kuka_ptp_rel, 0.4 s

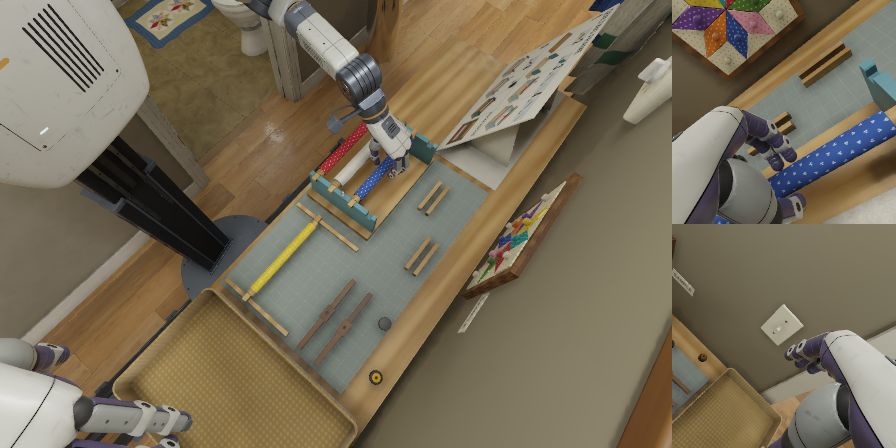R joints 102 63 -67 129 -98 97 -117, 445 -230 519, 0 0 -100, 100 0 0, 96, tips 15 -12 123, 21 106 124, 4 106 125, -13 107 122, -28 104 102. L joints 6 48 -23 106 36 -55 19, 500 300 107, -1 -1 -100, -98 21 0, 29, tips 15 -24 124, 24 -69 125, 6 -68 125, -10 -41 61, -22 -40 55. Torso joints 905. Base. Camera 593 -128 802, -18 32 -93, 90 44 -2

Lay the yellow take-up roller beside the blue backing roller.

R: PTP_REL {A1 -0.03, A2 0.11, A3 0.02, A4 -0.03, A5 0.01, A6 -0.07, A7 -0.12}
L: PTP_REL {A1 -0.11, A2 -2.86, A3 -1.33, A4 10.07, A5 -6.65, A6 -9.27, A7 7.18}
L: GRIP(28.9)
L: SET_ring({ring_x 0.0, ring_y 1.0, ring_z 3.1})
L: SET_little({little_x -0.2, little_y 0.1, little_z 1.3})
